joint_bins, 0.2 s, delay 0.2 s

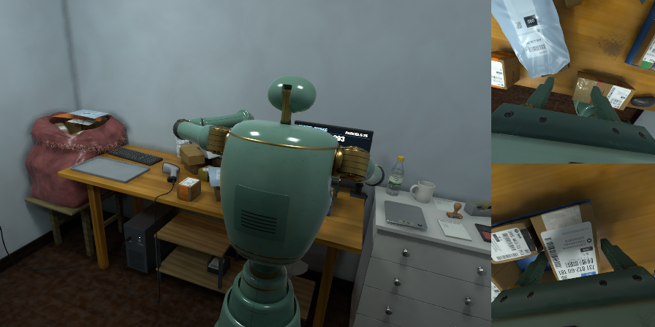R joints 72 22 -71 72 98 -109 81, 569 -141 67, 1 0 -100, 0 -100 0, 95. L joints 83 64 -68 128 132 -125 107, 396 272 225, 0 1 -100, 1 -100 -1, 67. Torso joints 290. Base. Camera -972 -243 786, 87 32 -37, 36 -93 6

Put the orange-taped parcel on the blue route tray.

129 129 128 130 130 126 130 221 124 130 131 127 125 132 121 156 128 128 128 128
